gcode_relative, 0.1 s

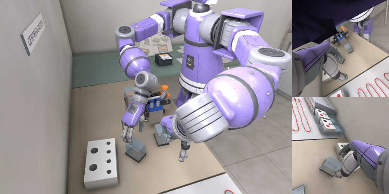R 477 152 115, -1 0 -100, 93 36 -1, 60, tips 15 9 124, 23 84 125, 6 84 126, -10 40 66. L 467 370 251, 0 0 -100, 34 94 0, 61, tips 15 -9 124, 24 -84 125, 6 -84 126, -10 -40 66. Base. Camera 733 610 657, -46 -68 -56, -83 56 0

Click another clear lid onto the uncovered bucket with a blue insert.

T1 G91 G1 X0.2 Y1.2 Z-3.7 A0.0 B0.0 C0.0 S60.6
T2 G91 G1 X0.0 Y0.0 Z0.0 A0.0 B0.0 C0.0 S61.0
